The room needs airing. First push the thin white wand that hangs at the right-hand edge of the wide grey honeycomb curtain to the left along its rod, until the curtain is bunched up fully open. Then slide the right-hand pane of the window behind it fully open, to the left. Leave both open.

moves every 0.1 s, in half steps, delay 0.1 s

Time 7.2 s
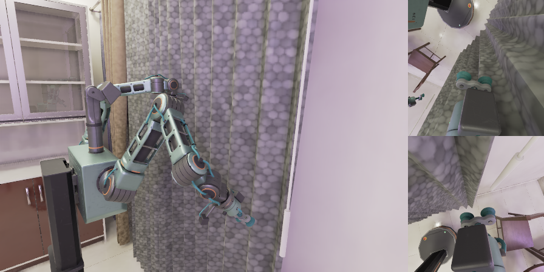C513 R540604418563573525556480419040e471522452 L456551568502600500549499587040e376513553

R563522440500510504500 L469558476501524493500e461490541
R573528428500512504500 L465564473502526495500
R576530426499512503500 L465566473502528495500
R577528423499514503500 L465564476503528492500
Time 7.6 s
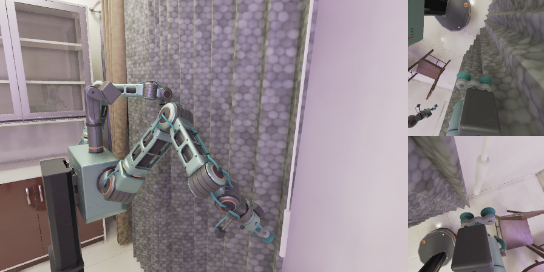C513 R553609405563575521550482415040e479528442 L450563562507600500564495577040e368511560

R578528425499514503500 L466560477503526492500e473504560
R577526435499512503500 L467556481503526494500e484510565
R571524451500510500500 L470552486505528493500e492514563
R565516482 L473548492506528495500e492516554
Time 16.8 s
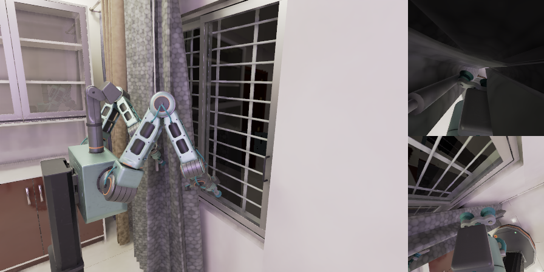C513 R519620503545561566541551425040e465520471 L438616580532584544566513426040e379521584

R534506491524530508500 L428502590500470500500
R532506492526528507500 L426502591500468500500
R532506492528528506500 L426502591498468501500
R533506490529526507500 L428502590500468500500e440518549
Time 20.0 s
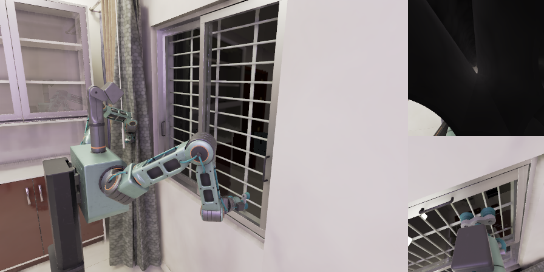C513 R553627495578515560486599493040e500552440 L351618702471578555595516528040e326545620

hold
hold
hold
L460504489
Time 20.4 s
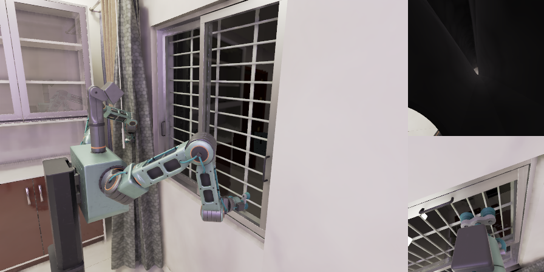C513 R553628495578515560486599493040e500552440 L351618702471578555595516528040e326545620

L457504491
L456502494501492497500
L454502495
L455504496
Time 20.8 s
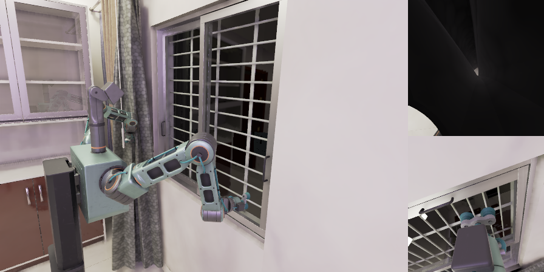C513 R553628495578515560486599493040e500552440 L350618704471578555595516528040e326545620

L485496492501500497500
hold
L483496493
L480502497
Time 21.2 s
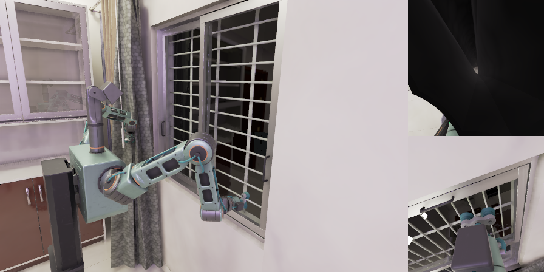C513 R552627495578515561486599494040e500552440 L350617703472579555595515527040e327545620

hold
L482500496
hold
hold
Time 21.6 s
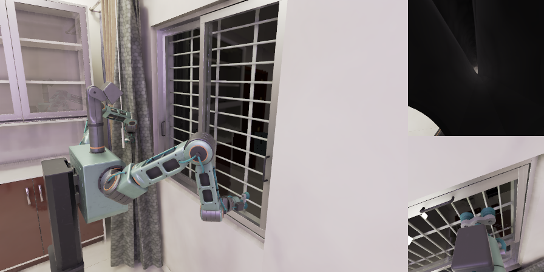C513 R553627495578515561486599494040e500552440 L350618703472579555595515527040e327545620

L482500496
hold
hold
hold
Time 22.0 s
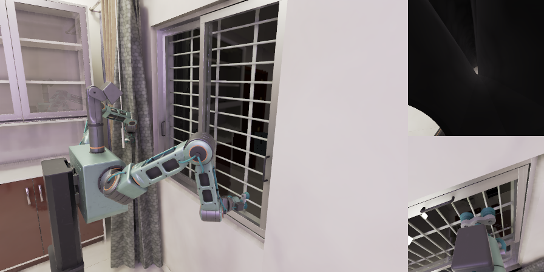C513 R552627495578515560486599494040e500552440 L350618703472579555595515527040e327545620

hold
hold
hold
hold
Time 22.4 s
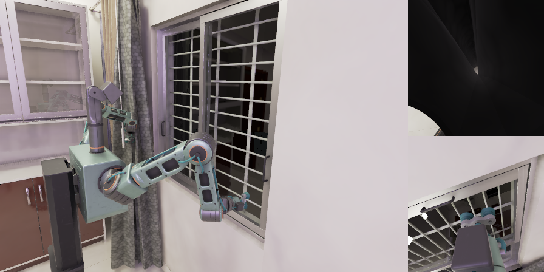C513 R552627495578515560486599494040e500552440 L350618703472579555595515527040e327545620

hold
hold
hold
hold
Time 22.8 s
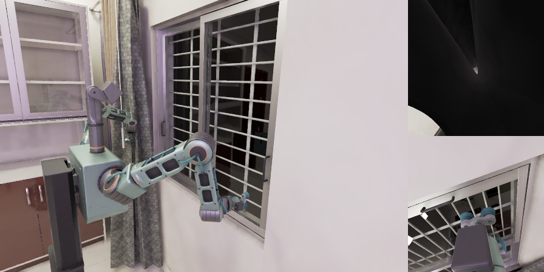C513 R552627495578515560486599494040e500552440 L350617703472579555595515527040e327545620

hold
hold
hold
hold
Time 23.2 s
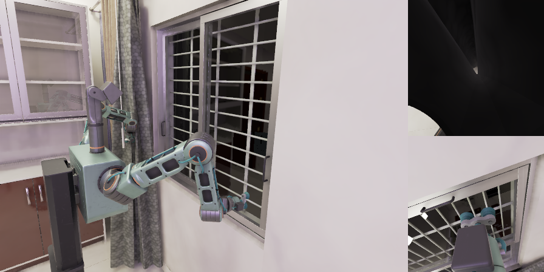C513 R552627495578515560486599494040e500552440 L350617703472579555595515527040e327545620

hold
hold
hold
hold
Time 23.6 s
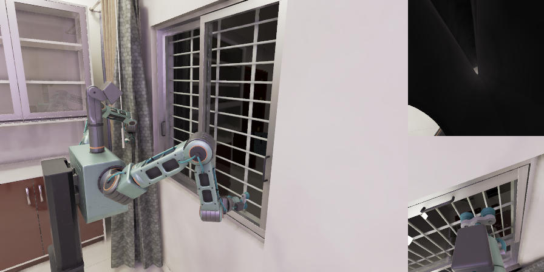C513 R552627495578515560486599494040e500552440 L350617703472579555595515527040e327545620

hold
hold
hold
hold
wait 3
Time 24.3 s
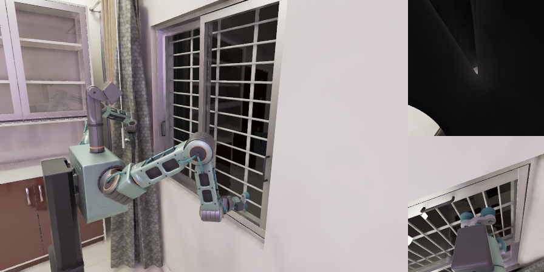C513 R552627495578515560486599494040e500552440 L350617703472579555595515527040e327545620

hold
hold
hold
hold
R505496506501500497500 L496500500
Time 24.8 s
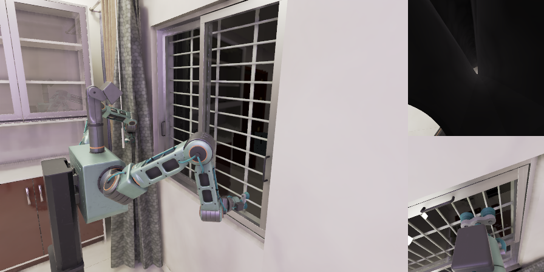C513 R552627495578515560486599494040e500552440 L350617703472579555595515527040e327545620

R521494518502500495500 L510500497
R539496531503498494500 L525500478502498499500
R555498541504498491500 L538498455
R564500545503498489500 L546498428
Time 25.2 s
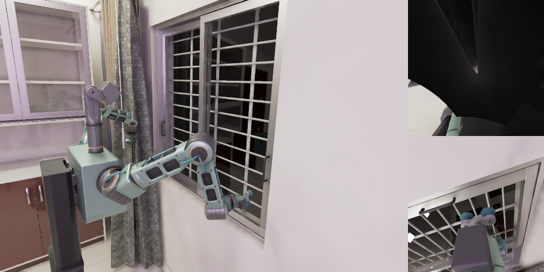C513 R558626500578511562490599495040e501553443 L352618700471579555595515528040e329544620

R568500543503500489460 L548500411502504499500
R564498541504500491500 L538504401503506501500
R557498540504498491500 L526510398503506501500e490480481
R540498533503498494500 L519512398503506501500e495478478
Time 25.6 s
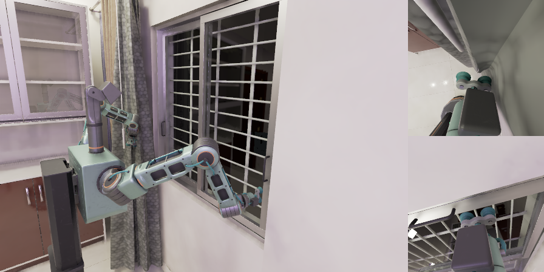C513 R571626508578504562497600498040e505559450 L361619684472578557595515526040e330539616

R526498525503500496500 L519512399503506501500e518462466
R518500518 L515510404501506502500e528460463
R517500511 L514508411500504500500
R516500510 L513506434500504500500
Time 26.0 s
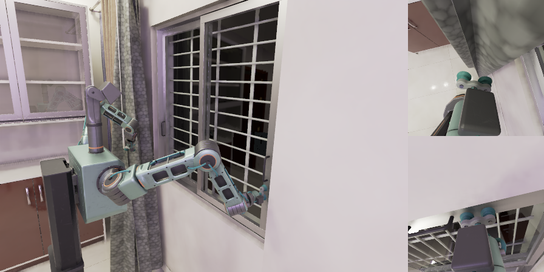C513 R578626514578500563500600500000e507563454 L365622660474576560596515522040e332532610

R511498512 L508506460
R505500509 L504504482
L503502496500500500500
hold
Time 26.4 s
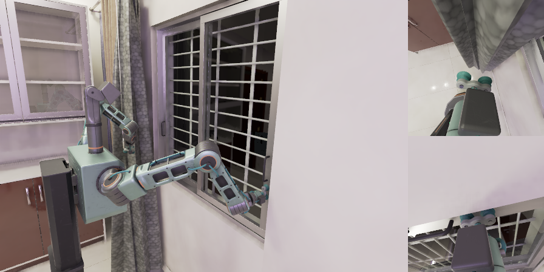C513 R580626515578500563500600500000e507564455 L367623652475576560597515520040e335530607

hold
hold
hold
hold
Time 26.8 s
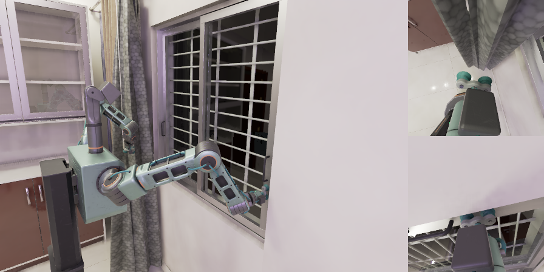C513 R580626515578500563500600500000e507564455 L367623652475576560597515520040e336529607

L501502506
hold
hold
hold
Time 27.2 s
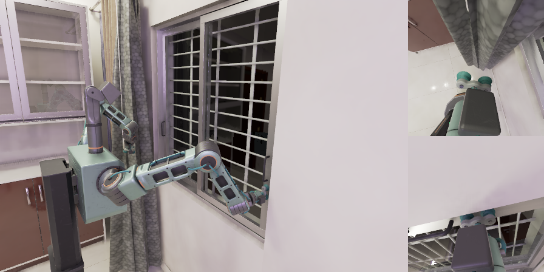C513 R580626515578500563500600500000e507564455 L367623652475576560597515520040e336530607

hold
hold
L501502502
hold
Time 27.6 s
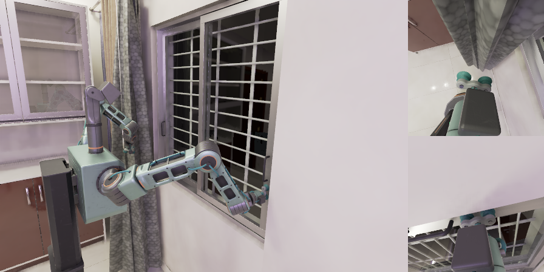C513 R580626515578500563500600500000e507564455 L367623652475576560597515520040e336530607

R499500507
R491500518
R481500533
R460500557
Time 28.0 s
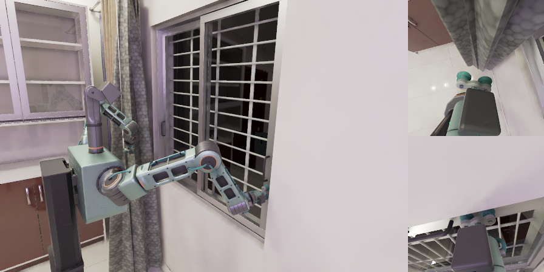C513 R580626515578500562500600500000e507564455 L367623652475576561597515520040e336530607

R439500582e492486549
R422500604
R415500614 L491508514
R417500613
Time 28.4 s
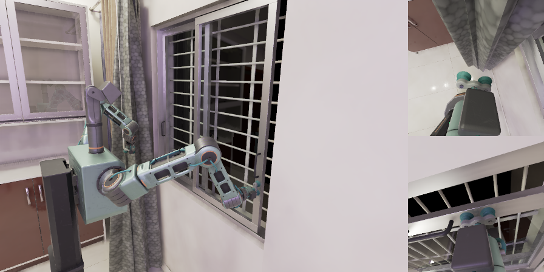C513 R570626528578500562500600500000e506561462 L367623652475576561597515520040e336529607

R424500605
R429500601
R429502601
R426502604
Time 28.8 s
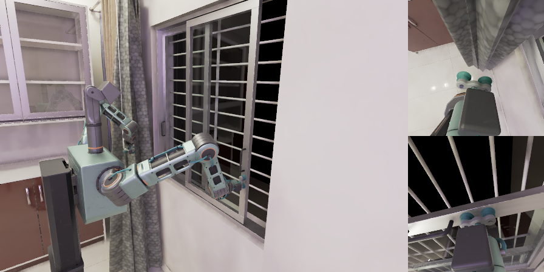C513 R555626546578500562500600500000e504560472 L367622651475576561597515520040e336529607

R422502606 L497506511
R422502609
R423502608 L498506510
R424502605
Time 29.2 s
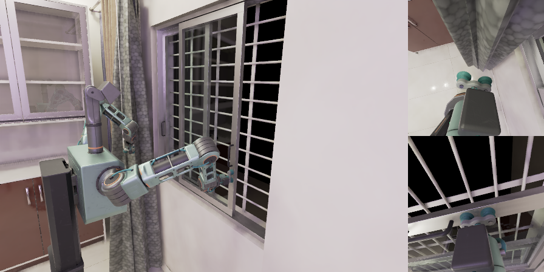C513 R540625564578500562500600500000e505565477 L367623652475576561597515520040e336529607

R426502604
R424504605500498500500
R424504605 L498506510
R422504606
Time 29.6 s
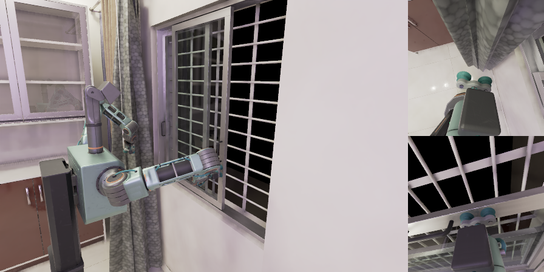C513 R528625580578500562500600500000e507578485 L367622651475576561597515520040e336529607

R424504605
R427504602
R434504593
R447504575
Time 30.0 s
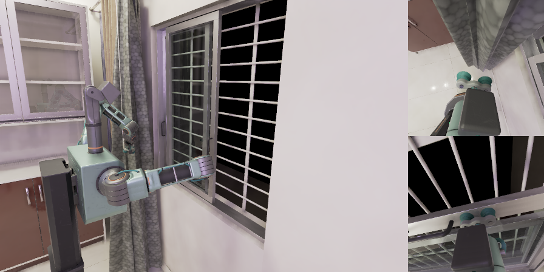C513 R512625600578500562500600500000e502590498 L367623651475576561597515520040e336529607

R460504557
R474504541
R482504530
R486504525
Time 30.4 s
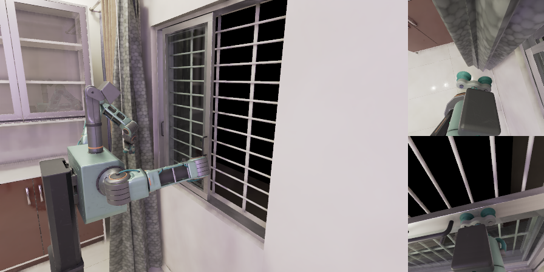C513 R506625608578500562500600500000e497595507 L367623652475576561597515520040e336529607

R486504525
R484504529
R482504530
R482504530
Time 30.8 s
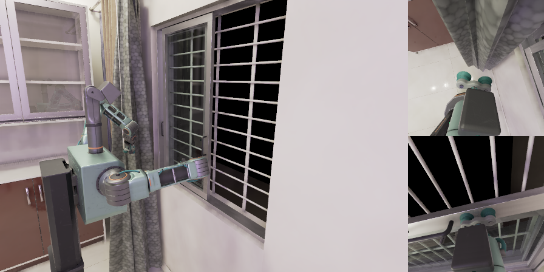C513 R505625608578500562500600500000e496595508 L367622651475575561597515520040e336529607

R480504531
hold
hold
R484502522500498500530
R488502511
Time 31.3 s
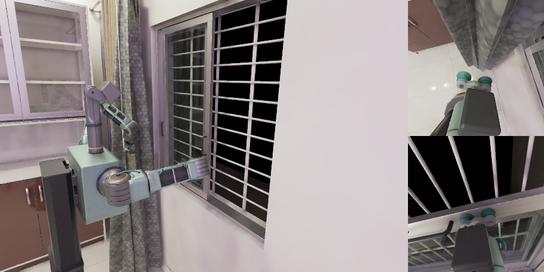C513 R505625608578500562500600500000e496595508 L367622651475575561597515520040e336529607

R489500501
R486500487 L497504508
R477498465500502500500
R467498445501502502500
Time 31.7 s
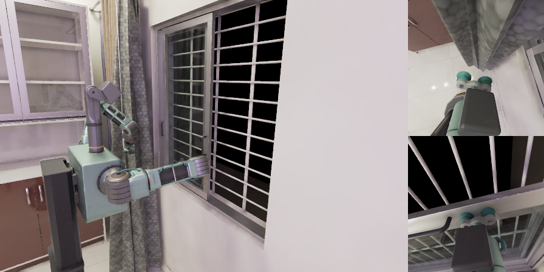C513 R503626609577500563500600500040e498594507 L366624654475576560597515521040e335529607

R458502429498496510500
R453506423495490516500
R456510421494486523500 L496502502
R464510422496482527500 L496500500
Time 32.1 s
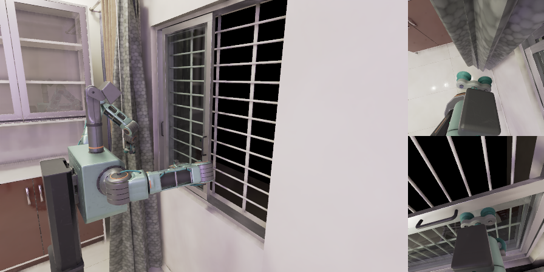C513 R495626595575506565494600498040e503598498 L367623653475576560597515520040e336529607

R474508425496482527500
R478508432497484524500 L498498496
R483506450498488517500
R488502468500490509500
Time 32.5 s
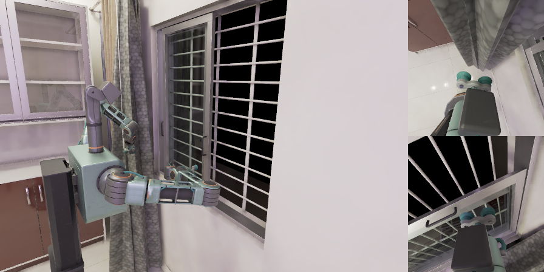C513 R489628581566520573477597493040e509617478 L367623653475576560597515520040e336529607

R494500485500494504500
L499502503
hold
hold
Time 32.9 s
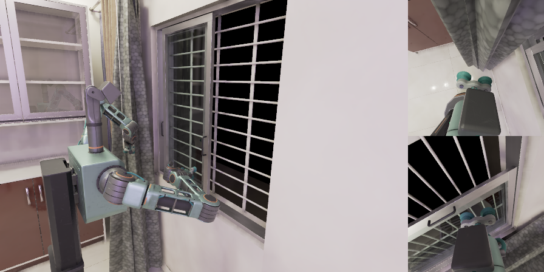C513 R487628575560525576471595491040e508626472 L367623653475576560597515520040e336529607

R500500500
hold
hold
hold
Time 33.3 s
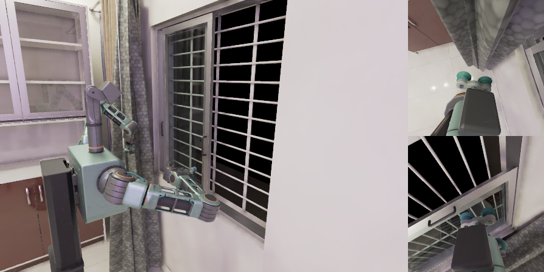C513 R487628575560525576471595491040e508626472 L367623653475576560597515520040e336529607

hold
hold
hold
hold
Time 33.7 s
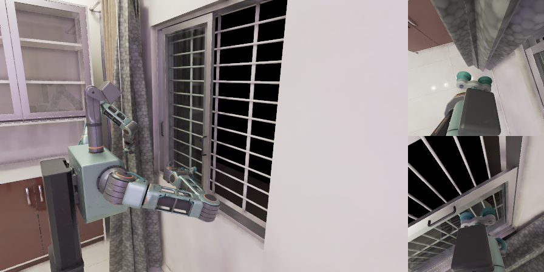C513 R487628575560525576471595491040e508626472 L367623653475576560597515520040e336529607

hold
hold
hold
hold
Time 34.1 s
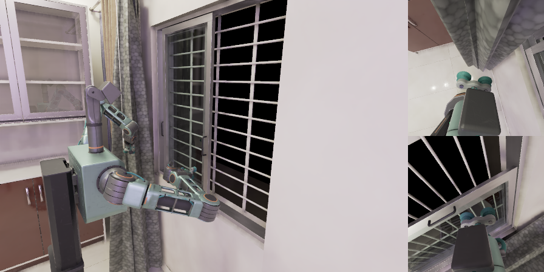C513 R487628575560525576471595491040e508626472 L367623653475576560597515520040e336529607

done
